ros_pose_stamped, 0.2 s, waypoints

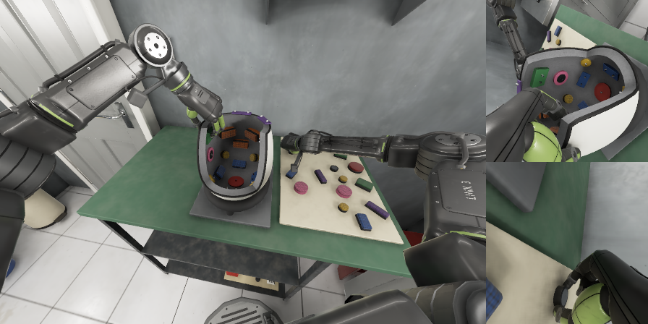R 632 -392 23, 38 -53 -76, 81 59 0, 14, tips 15 26 124, 15 67 125, 7 44 71, -10 40 63, -21 39 57. L 533 -22 251, 42 1 -91, 46 86 22, 26, tips 13 -21 123, 20 -63 125, 7 -62 126, -10 -43 56, -22 -41 51. Base. Camera 105 -22 507, 71 -18 -68, -24 -97 0
right_pose: {position: {x: 0.6323, y: -0.3923, z: 0.0231}, orientation: {x: 0.427, y: 0.835, z: -0.156, w: 0.310}}
right_gripper: {position: 0.0140}
right_thumb: {thumb_x: 0.0147, thumb_y: 0.0262, thumb_z: 0.1238}
right_index: {index_x: 0.0149, index_y: 0.0666, index_z: 0.1250}
right_middle: {middle_x: 0.0065, middle_y: 0.0438, middle_z: 0.0710}
right_ring: {ring_x: -0.0100, ring_y: 0.0399, ring_z: 0.0632}
right_little: {little_x: -0.0208, little_y: 0.0391, little_z: 0.0565}
left_pose: {position: {x: 0.5334, y: -0.0220, z: 0.2505}, orientation: {x: 0.257, y: 0.943, z: 0.063, w: 0.203}}
left_gripper: {position: 0.0260}
left_thumb: {thumb_x: 0.0126, thumb_y: -0.0215, thumb_z: 0.1232}
left_index: {index_x: 0.0203, index_y: -0.0626, index_z: 0.1252}
left_middle: {middle_x: 0.0068, middle_y: -0.0623, middle_z: 0.1258}
left_ring: {ring_x: -0.0102, ring_y: -0.0427, ring_z: 0.0557}
left_little: {little_x: -0.0218, little_y: -0.0414, little_z: 0.0512}
base: {forward: 0.0000, left: 0.0000, turn_left: 0.000}

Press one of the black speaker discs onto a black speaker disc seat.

right_pose: {position: {x: 0.6328, y: -0.3921, z: 0.0294}, orientation: {x: 0.427, y: 0.835, z: -0.156, w: 0.310}}
right_gripper: {position: 0.0000}
right_thumb: {thumb_x: 0.0157, thumb_y: 0.0352, thumb_z: 0.1218}
right_index: {index_x: 0.0169, index_y: 0.0576, index_z: 0.1230}
right_middle: {middle_x: 0.0065, middle_y: 0.0438, middle_z: 0.0688}
right_ring: {ring_x: -0.0100, ring_y: 0.0399, ring_z: 0.0608}
right_little: {little_x: -0.0202, little_y: 0.0399, little_z: 0.0542}
left_pose: {position: {x: 0.5328, y: -0.0226, z: 0.2475}, orientation: {x: 0.260, y: 0.942, z: 0.065, w: 0.204}}
left_gripper: {position: 0.0111}
left_thumb: {thumb_x: 0.0207, thumb_y: -0.0765, thumb_z: 0.0922}
left_index: {index_x: 0.0199, index_y: -0.0372, index_z: 0.1142}
left_middle: {middle_x: 0.0046, middle_y: -0.0373, middle_z: 0.1108}
left_ring: {ring_x: -0.0106, ring_y: -0.0421, ring_z: 0.0558}
left_little: {little_x: -0.0211, little_y: -0.0406, little_z: 0.0521}
base: {forward: -0.0002, left: -0.0001, turn_left: 0.000}
